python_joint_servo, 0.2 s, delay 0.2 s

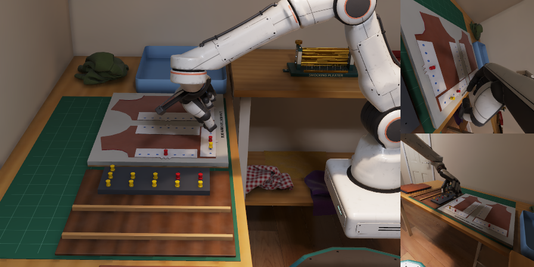R joints -8 19 99 -75 100 47, 543 -95 102, -47 -21 -86, 41 -91 0, 9, tips 24 45 155, 25 89 156, 9 61 105, -14 57 94, -30 55 85. Torso joints 347. Base. Camera 562 1293 785, 0 -89 -46, -100 0 1
arm.servo_j([-0.136, 0.337, 1.720, -1.306, 1.738, 0.817])
arm.gripper.move(0.009)
arm.move_thumb(0.024, 0.045, 0.155)
arm.move_index(0.025, 0.089, 0.156)
arm.move_middle(0.009, 0.061, 0.105)
arm.move_ring(-0.014, 0.057, 0.094)
arm.move_little(-0.030, 0.055, 0.085)
torso.move(0.347)
base.move(0.000, 0.000, 0.000)

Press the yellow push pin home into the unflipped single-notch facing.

arm.servo_j([-0.136, 0.328, 1.726, -1.304, 1.728, 0.827])
arm.gripper.move(0.010)
arm.move_thumb(0.025, 0.044, 0.156)
arm.move_index(0.025, 0.091, 0.159)
arm.move_middle(0.009, 0.062, 0.106)
arm.move_little(-0.029, 0.056, 0.085)
